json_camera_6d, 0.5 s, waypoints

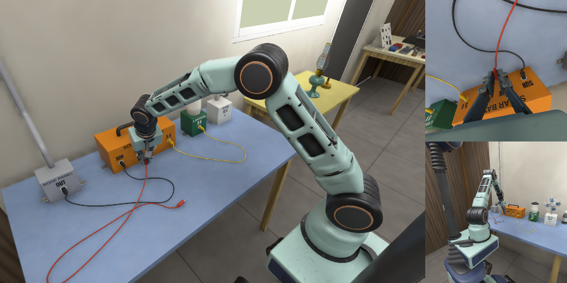R -256 69 874, -24 57 79, -84 28 -46, 11. Base. Camera 680, 6 -79 -61
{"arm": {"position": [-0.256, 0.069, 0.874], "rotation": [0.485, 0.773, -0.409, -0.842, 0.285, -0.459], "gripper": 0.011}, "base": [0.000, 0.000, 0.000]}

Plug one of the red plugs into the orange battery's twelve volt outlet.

{"arm": {"position": [-0.274, 0.065, 0.891], "rotation": [0.616, 0.719, -0.321, -0.732, 0.373, -0.570], "gripper": 0.000}, "base": [0.000, 0.000, 0.000]}
